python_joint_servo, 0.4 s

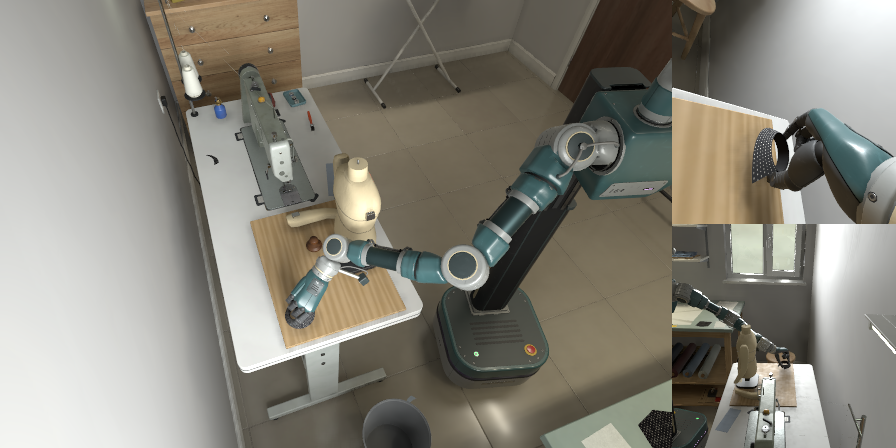R joints 44 38 125 67 -2 -66 -126, 188 -789 53, -4 -49 -87, 91 -37 17, 38, tips 14 8 124, 15 79 125, 6 44 67, -10 40 59, -21 40 54. Torso joints 757. Base. Camera 729 -730 1102, -63 5 -78, 8 100 1
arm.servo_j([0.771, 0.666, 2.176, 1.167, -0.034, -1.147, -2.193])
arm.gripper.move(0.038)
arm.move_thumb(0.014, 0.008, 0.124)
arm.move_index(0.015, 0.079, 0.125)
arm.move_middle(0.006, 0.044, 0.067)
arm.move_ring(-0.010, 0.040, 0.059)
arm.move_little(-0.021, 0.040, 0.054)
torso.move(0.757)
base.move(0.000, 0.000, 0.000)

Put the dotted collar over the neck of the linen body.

arm.servo_j([0.787, 0.664, 2.155, 1.192, -0.043, -1.165, -2.177])
arm.gripper.move(0.023)
arm.move_thumb(0.014, 0.019, 0.123)
arm.move_index(0.016, 0.067, 0.124)
arm.move_middle(0.006, 0.045, 0.063)
arm.move_ring(-0.010, 0.041, 0.057)
arm.move_little(-0.021, 0.041, 0.052)
